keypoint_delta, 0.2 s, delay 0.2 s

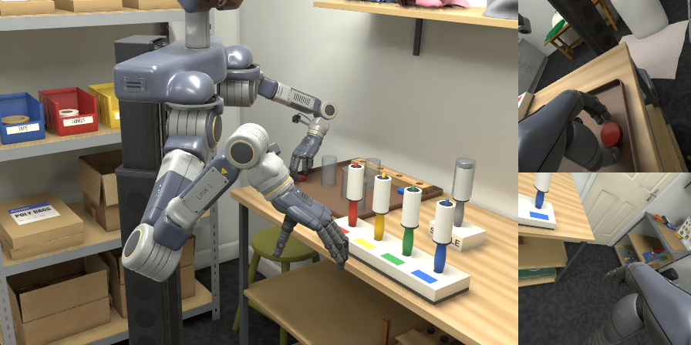R 95 514 978, 0 100 0, 98 0 -19, 96, tips 15 -12 123, 21 106 124, 4 106 125, -13 107 122, -28 104 102. L 150 706 1932, 0 100 0, 62 0 79, 43, tips 15 -17 124, 24 -75 126, 7 -75 125, -10 -40 66, -22 -39 59. Base. Camera 731, 0 34 94, 100 -1 0

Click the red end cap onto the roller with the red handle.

R500500500499500500499500500 L500505500491500489509500512t500494500i500510500m500508500r500500500l500500500 B500500500
